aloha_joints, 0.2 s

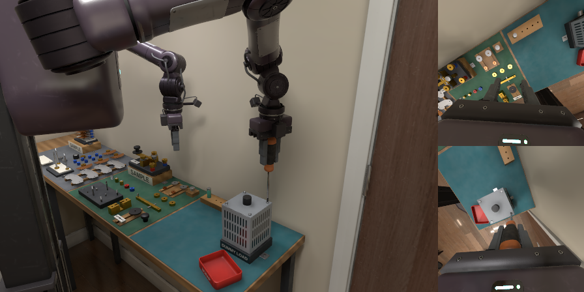R joints 105 0 -126 78 -57 22 70, 513 10 295, 0 0 -100, 98 17 0, 29. L joints 96 84 -122 125 -68 -14 -57, 314 341 248, 0 0 -100, -9 -100 0, 44. Torso joints 944. Base. Camera 116 -721 647, 30 88 -36, 94 -33 -1
[1.679, 1.473, -2.131, 2.189, -1.187, -0.248, -0.995, 0.40, 1.831, 0.004, -2.201, 1.362, -0.993, 0.377, 1.214, 0.26, 0.944, 0.000, 0.000, 0.000]

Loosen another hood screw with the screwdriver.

[1.679, 1.472, -2.131, 2.187, -1.186, -0.247, -0.996, 0.40, 1.863, -0.021, -2.259, 1.373, -0.929, 0.415, 0.792, 0.00, 0.944, 0.000, 0.000, 0.000]
